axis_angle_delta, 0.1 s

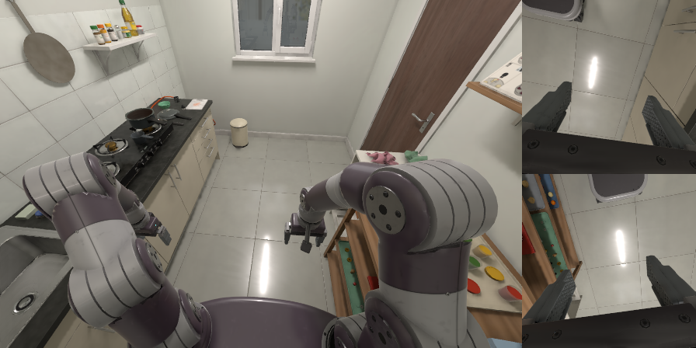R 334 -106 254, 0 0 -100, 0 100 0, 94. L 322 433 191, 0 0 -100, 0 100 0, 94. Base. Head 5 44. Camera 24 8 852, 72 6 -69, 8 -100 0

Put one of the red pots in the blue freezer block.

right position: -0.1 0.1 0.0; rotation: 0.80 -0.58 -0.13 0.1
left position: -0.1 0.1 0.0; rotation: 0.83 -0.56 -0.03 0.1
base: 0.2 -0.2 0.0
